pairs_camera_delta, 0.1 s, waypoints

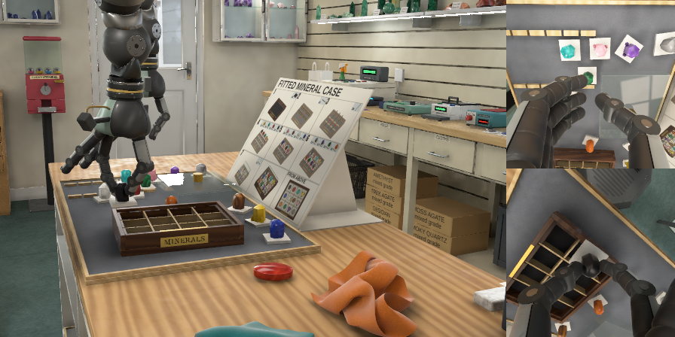R -223 26 974, -9 96 25, -90 -19 40, 18, tips 0 -18 145, 23 103 129, 0 17 148, -23 103 129. L -250 -83 1341, -2 98 20, 95 -5 30, 10, tips 0 15 145, 23 -13 146, 0 -13 147, -23 -13 147. Base. Camera 345, 1 -98 -21

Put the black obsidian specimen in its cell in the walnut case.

R: position x=+2 y=-3 z=+41 rotation rx=+0.2 ry=-1.6 rz=-0.4 grip=-14 thumb thumb_x=+0 thumb_y=+12 thumb_z=-4 index index_x=+0 index_y=+0 index_z=+0 middle middle_x=+0 middle_y=-18 middle_z=-7 ring ring_x=+0 ring_y=+0 ring_z=+0 | L: position x=+0 y=-1 z=-1 grip=-1 thumb thumb_x=+0 thumb_y=+0 thumb_z=+0 index index_x=+0 index_y=+1 index_z=+0 middle middle_x=+0 middle_y=+0 middle_z=+0 ring ring_x=+0 ring_y=+0 ring_z=+0 | base forward=+0 left=+0 turn_left=+0.0
